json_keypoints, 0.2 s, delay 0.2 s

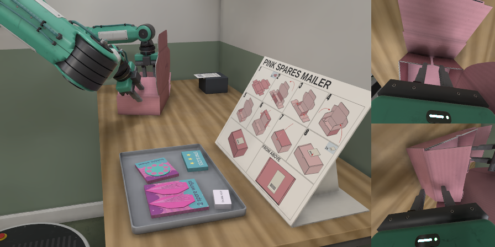R 526 96 94, 48 49 -73, 26 71 65, 43. L 607 344 78, 6 -1 -100, 94 -35 6, 32. Base. Camera 388 -1108 436, 24 90 -36, 97 -25 0
{"right": {"points": [468.2, 37.6, 180.8, 518.0, 74.1, 73.2, 534.5, 118.5, 114.2]}, "left": {"points": [599.9, 345.0, 197.8, 630.7, 334.8, 79.4, 582.4, 352.7, 76.6]}, "base": [0.0, 0.0, 0.000]}

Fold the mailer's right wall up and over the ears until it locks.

{"right": {"points": [472.3, 86.2, 181.9, 523.6, 92.2, 69.1, 542.6, 145.0, 98.3]}, "left": {"points": [599.6, 345.4, 191.1, 630.2, 335.0, 72.5, 580.2, 353.3, 70.0]}, "base": [0.1, 0.1, 0.000]}
